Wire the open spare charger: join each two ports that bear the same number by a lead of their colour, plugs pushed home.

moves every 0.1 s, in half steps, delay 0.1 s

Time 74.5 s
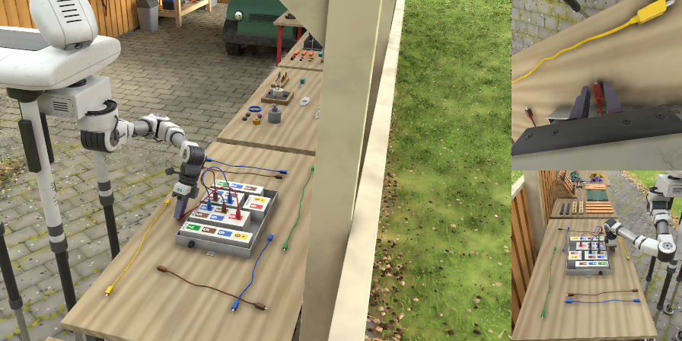C528 R437753620475594476528531591026e407704712

hold
R500500500500500500474
hold
hold
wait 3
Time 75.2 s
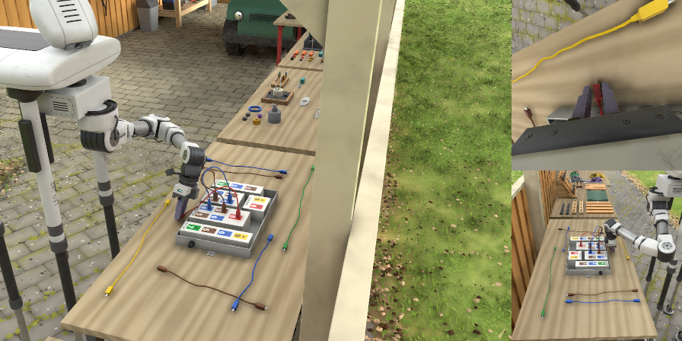C528 R437753620475594476528531591013e407705711

hold
hold
R501492502505500497500
R502484503511500495500
R502472503522500494500
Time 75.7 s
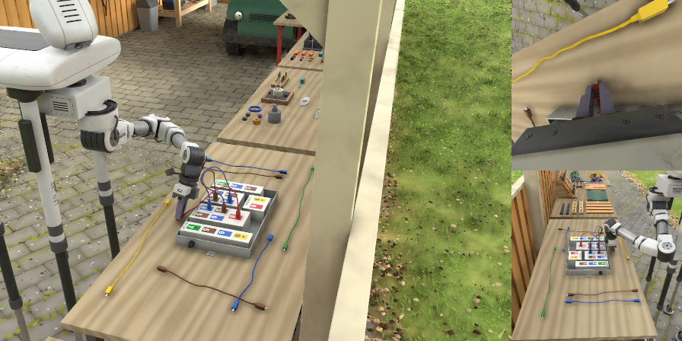C528 R437752620475594477528530591012e408704711

R505462504528500492500
R509452499533496489500
R514450492530488488500
R520454476520476488500
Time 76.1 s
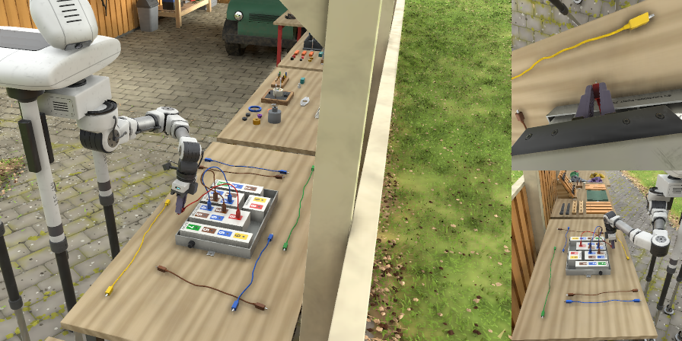C528 R438745621481598494528511595012e419694708

R527464463509468488500
R531470455503464489500
R535472453498462489500
R535474453498462489500e540488466
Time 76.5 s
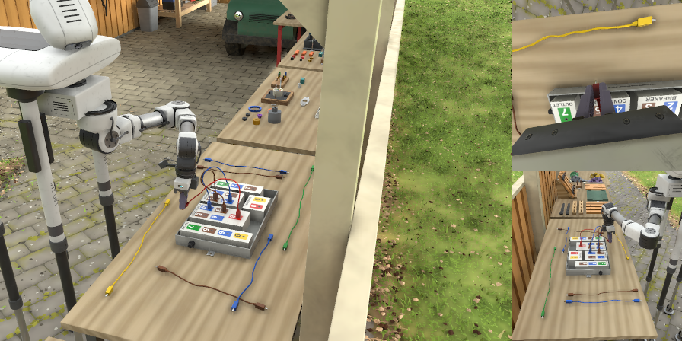C528 R443737615489599502509499600012e432686701

R534474456500462488500e539488467
R532474457502462487500
R534474460502462487500
R535478462502462487500
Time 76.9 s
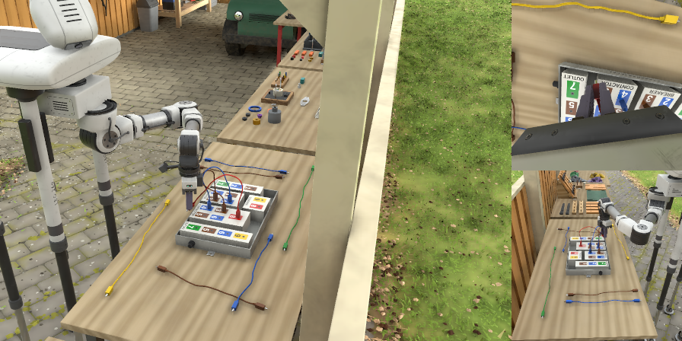C528 R450732606497600500483499598012e440683694

R537478465502462487500
R538480470504462488500
R538480474505462490500
R539482479505462490500
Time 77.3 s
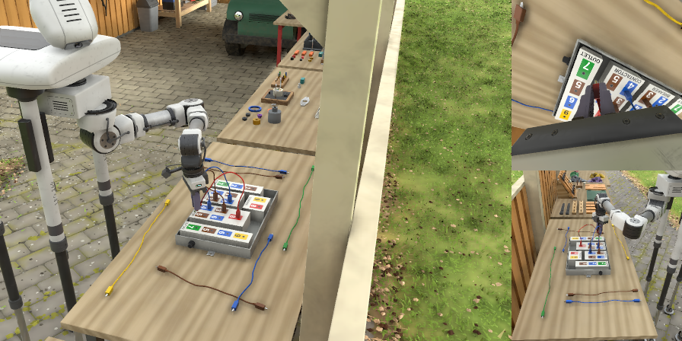C528 R458728599505600502457500590012e447678686

R539482483507464489500e520452464
R541484487507464489500e516438465
R541486491507462489500e513442464
R544488495508462490500e514462466
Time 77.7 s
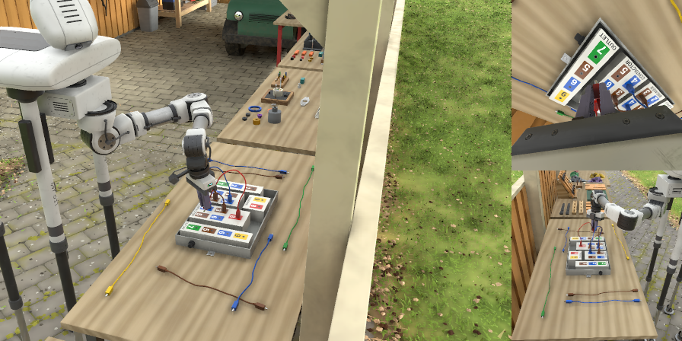C528 R466724595510599510435499576012e451668679

R543490497510464489500
R543490502511464491500e511464465
R544492506511464491500e506448464
R544494511512462493500e505454466
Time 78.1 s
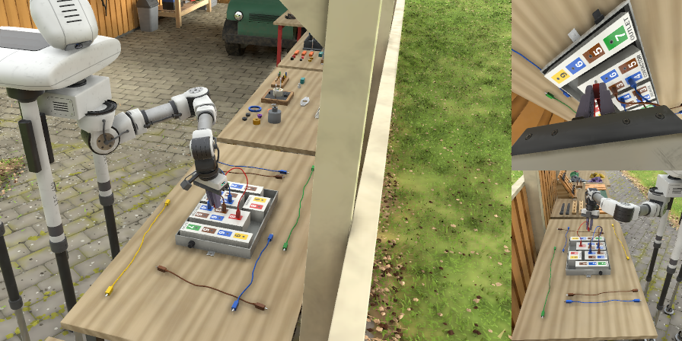C528 R475722595513597520418500557012e454661672

R542496514512462493500
R541498517513464494500
R543500521513464494500
R542502526514464496500
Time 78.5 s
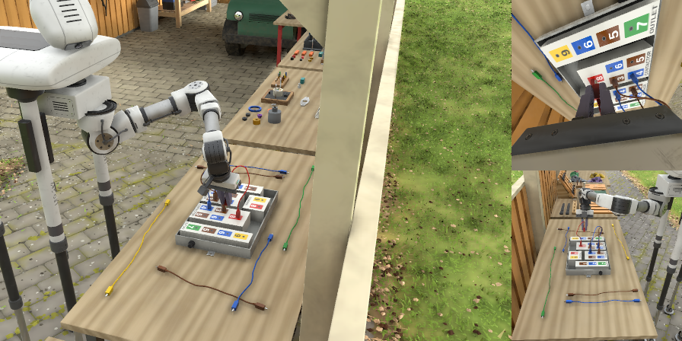C528 R483721598511594531406500533012e455655666

R542504531512464497500
R540506534513464499500
R540508539513462499500
R541512541513462499500e505486474
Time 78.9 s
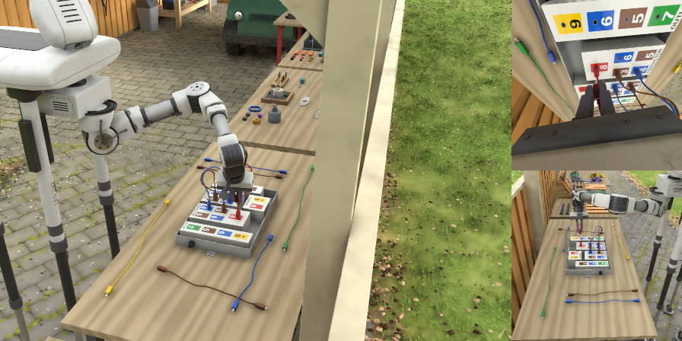C528 R492722604503591542400500508012e457655661

R541514545514464501500e505486474
R540512546514464501500e507498477
R538514547514464503500e511514479
R539516549514464503500e509506473
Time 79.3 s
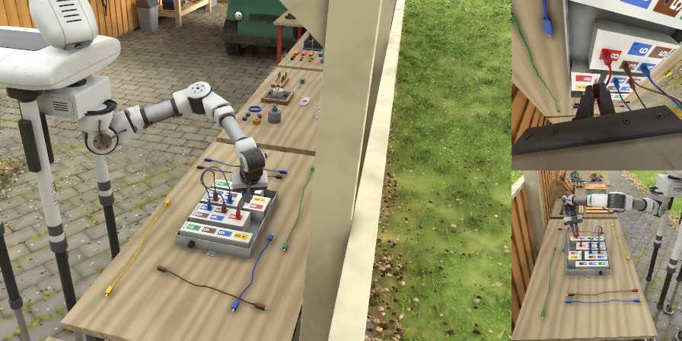C528 R500725612490586550402499482012e458654656

R538518547514464503500e511508468
R536526544513468502500e513522471
R529536536509472504500e515526470
R518540522507484503500e509516473
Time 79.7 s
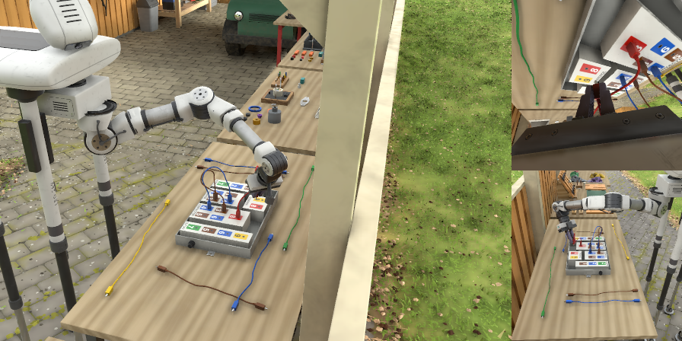C528 R507729622475581554409500458012e461656651

R508536509503494501500e506508482
R500522500
R500508500
hold
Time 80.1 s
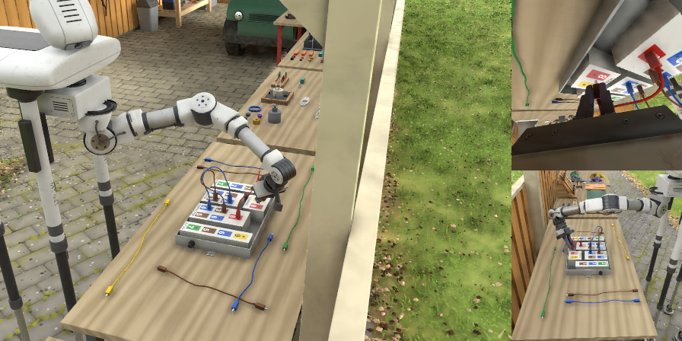C528 R509736625470579554413500451012e462659647

hold
hold
R498508501
R500522504
R500530507
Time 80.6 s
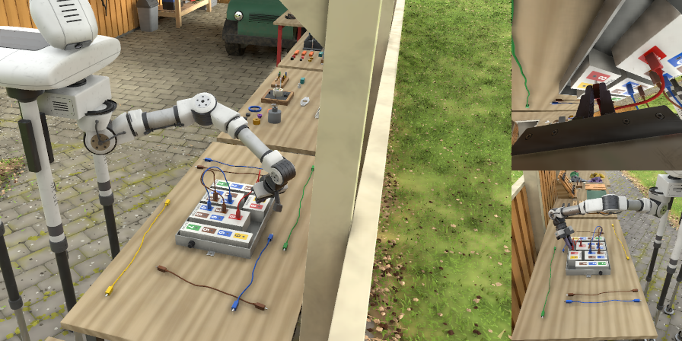C528 R509737625470579554413500451012e462659647

R500526504
R500518500500500500500
R500516500
R500518500
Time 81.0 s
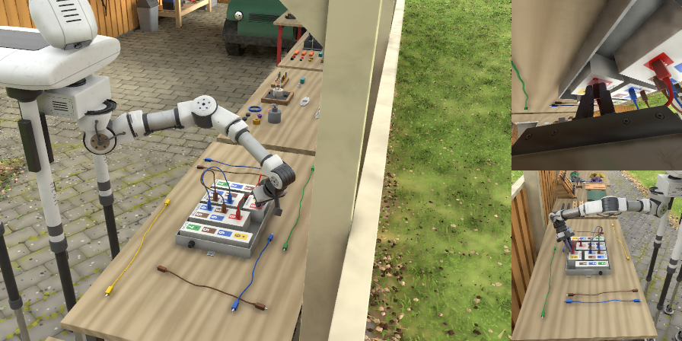C528 R509740625470578554413500451012e463662647

R500520500
R500518500
R500518500
R500522500
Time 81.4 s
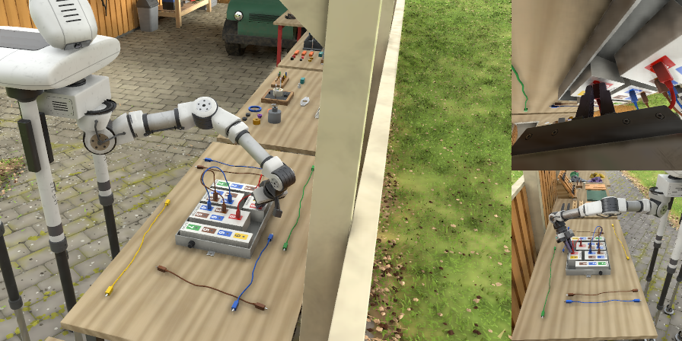C528 R509742625470578554413500451012e463663647

R500524500
hold
hold
R502504499
R500504500497500499514
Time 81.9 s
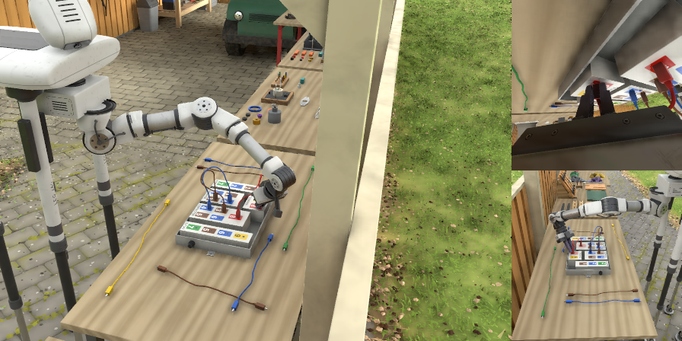C528 R509742625469578555413500451012e463663646

hold
hold
hold
hold
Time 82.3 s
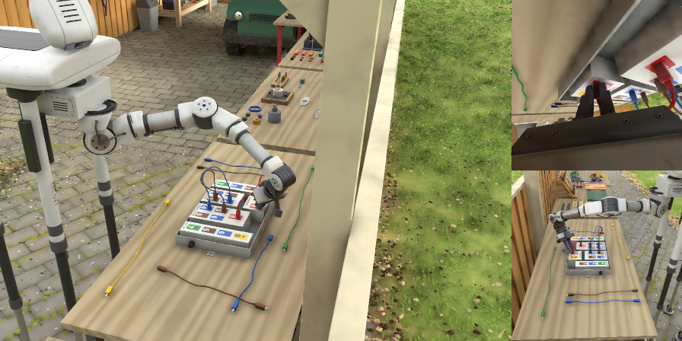C528 R509742625469578554413500451012e463663647

hold
R502498499
R505488492
R510474482
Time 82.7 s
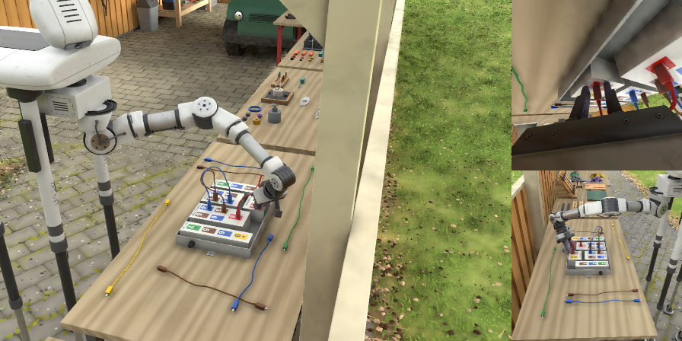C528 R509742625470579554413500451026e463663647

R518454468495496496500
R527444460489492493500
R530450465481486488500
R528468476475482485500
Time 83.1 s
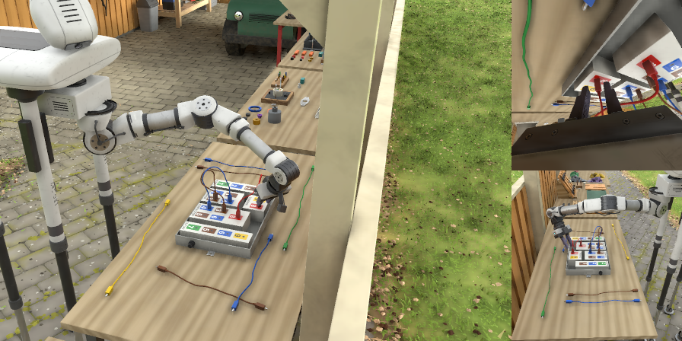C528 R513734620470581550414500449026e463660644

R527478486471480480500
R526478489471480480500
R525480499473480479500
R525486510472480477500
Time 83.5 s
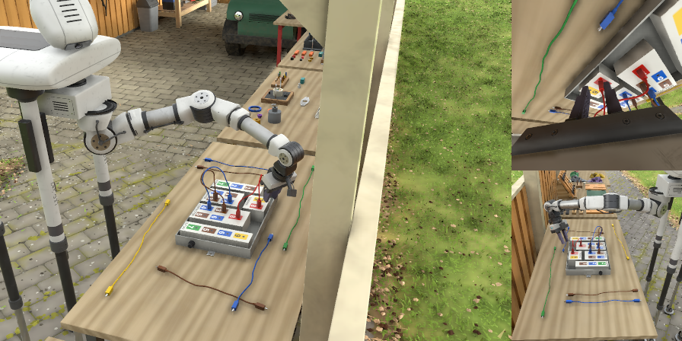C528 R519728616476592531421500438026e461657649

R523490526474480476500
R523492538475480475500
R521496550475480475500
R521500562477482474500
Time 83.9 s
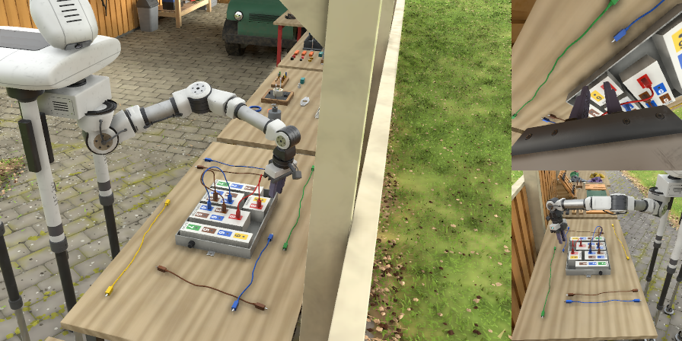C528 R523726620488599511431500428026e456654663

R520504575477482474500
R517506581478480471500
R515510589480480470500
R512510593480482470500
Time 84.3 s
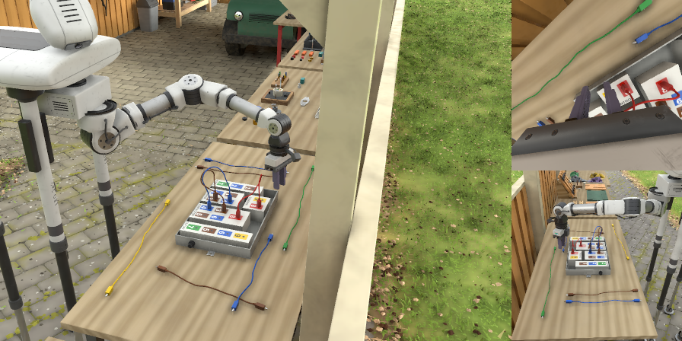C528 R527726634507600495441500419026e446653681

R510512597481482469500
R508514598481482469500
R505514600483482468500
R502514604485484467500
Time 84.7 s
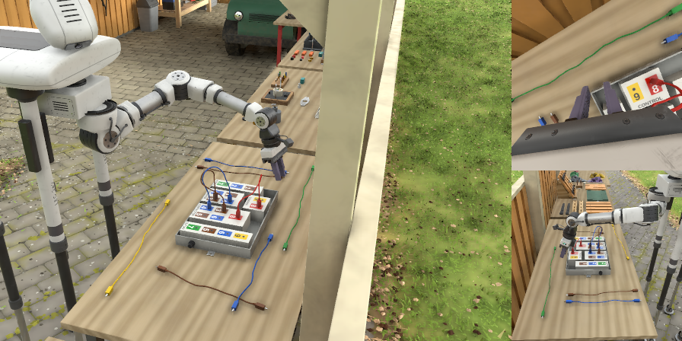C528 R529729653529594484453500412026e432657698

R497516607485484467500
R497518610486484469500
R495520611487482468500
R493522612489482467500
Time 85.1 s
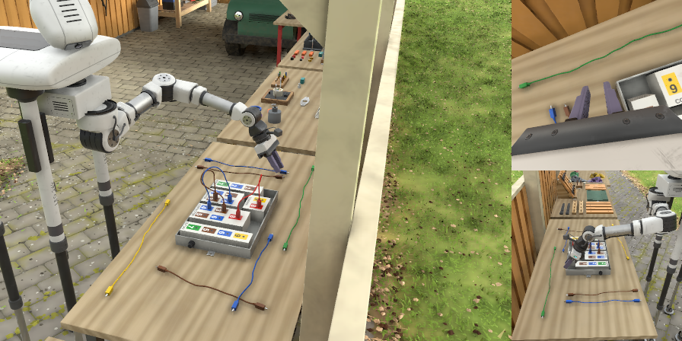C528 R529731674551583479463499407026e415664711

R494524609489484467500
R497530603490486469500
R504548575494488475500
R509564546497492483500
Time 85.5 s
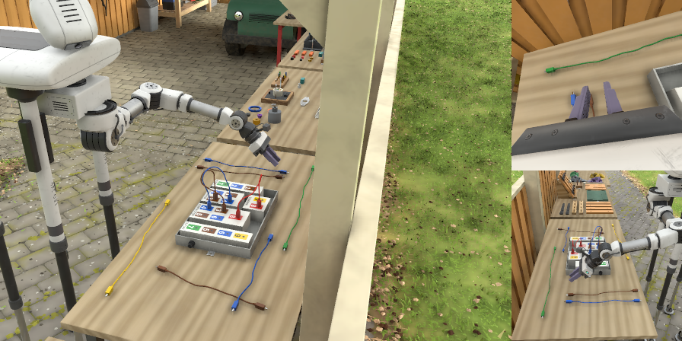C528 R528736695571568480474499403026e400677718

R511560519
R509546506
R506524499
hold
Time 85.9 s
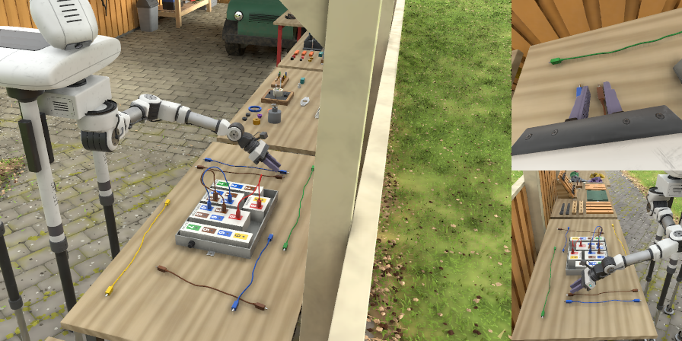C528 R530747701577562482477499403026e398687718

hold
hold
hold
R502512499500498500500
R505524497
